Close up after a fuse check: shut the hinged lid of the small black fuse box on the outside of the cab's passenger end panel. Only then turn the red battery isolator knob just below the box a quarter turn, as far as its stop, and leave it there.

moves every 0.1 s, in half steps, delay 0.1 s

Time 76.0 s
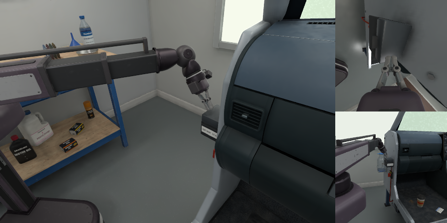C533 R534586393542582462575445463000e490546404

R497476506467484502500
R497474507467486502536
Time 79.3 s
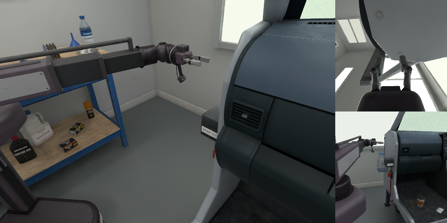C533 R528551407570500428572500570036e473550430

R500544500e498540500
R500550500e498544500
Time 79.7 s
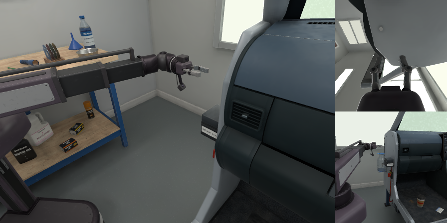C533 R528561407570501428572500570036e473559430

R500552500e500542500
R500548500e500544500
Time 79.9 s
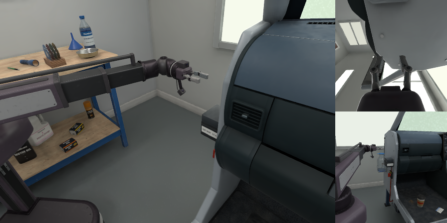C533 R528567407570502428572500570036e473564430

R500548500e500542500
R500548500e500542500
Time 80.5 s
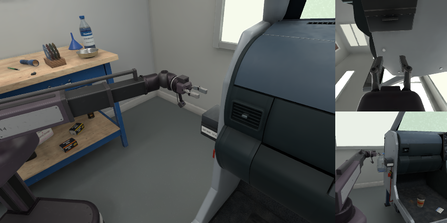C533 R528582407570502428572500570036e473580430

R500548500e500544500
R500550500e500542500
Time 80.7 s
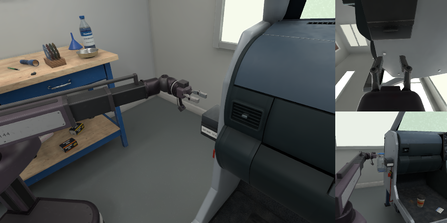C533 R528586407570501428572500570036e473584430

R500550500e500544500
R500550500e500542500
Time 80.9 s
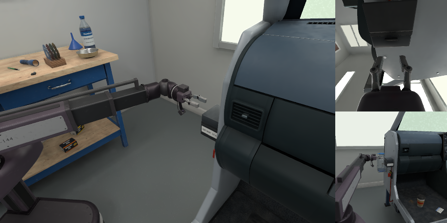C533 R528592407570502428572500570036e473589430

R500550500e500542500
R500548500e500544500
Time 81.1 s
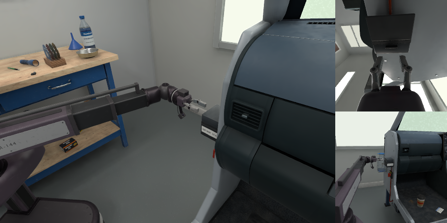C533 R528597407570502428572500570036e472594430

R500548500e500544500
R500550500e500542500
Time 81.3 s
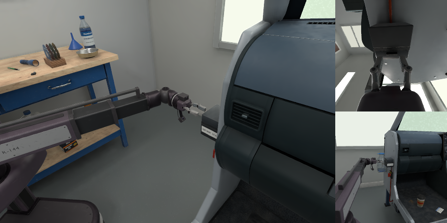C533 R528601407570502428572500570036e472599430

R500550500e500542500
R500548500e500542498
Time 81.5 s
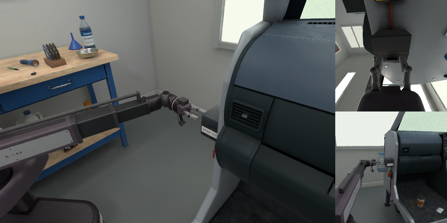C533 R528607407570502428572500570036e472604430

R500548500e500542498
R500550500e500542498
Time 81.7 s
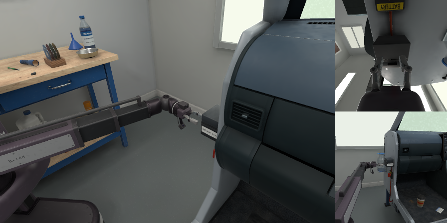C533 R528612407570502428572500570036e472609430

R500548500e500542498
R500550500e500542498
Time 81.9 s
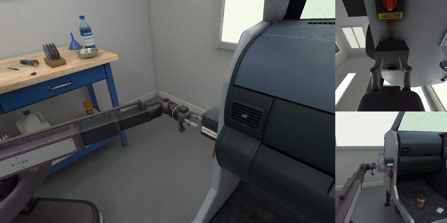C533 R528617407570502428572500570036e472614430

R500550500e500542498
R500550500e500544498
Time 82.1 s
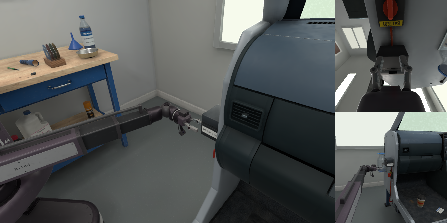C533 R528622407570502428572500570036e472619430

R500550500e500544498
R500548500e500542498
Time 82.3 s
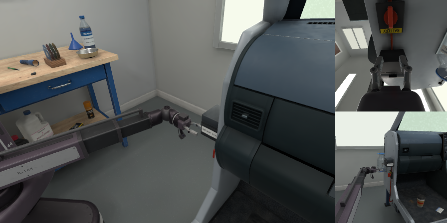C533 R528627407570502428572500570036e472624430

R500548500e500542498
R500550500e500542498
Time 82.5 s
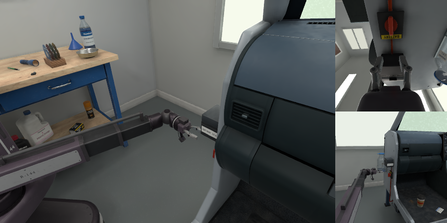C533 R528632407570502428572500570036e472629430

R500548500e500542500
R500542500e500544500
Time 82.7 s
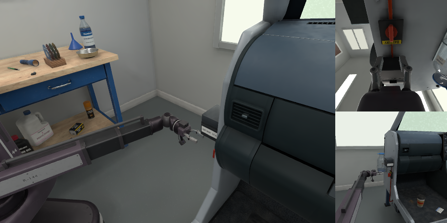C533 R528637407570502428572500570036e472634430

R500534500e500542500
R500528500e500530500
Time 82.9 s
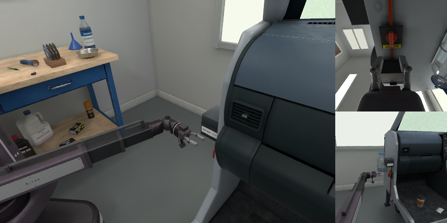C533 R528641407570500428572500570036e472639430

R500518500e500518498
R500510500e500510498
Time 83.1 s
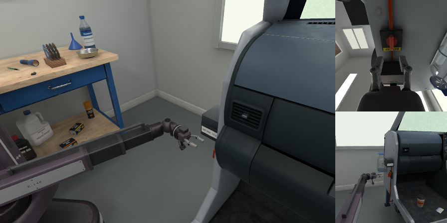C533 R528644407570500428572500570036e472643430

hold
hold
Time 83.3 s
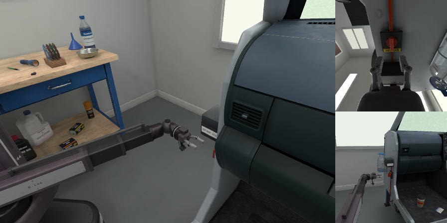C533 R528644407570500428572500570036e472644430

hold
R517500483500498500500
R535500466
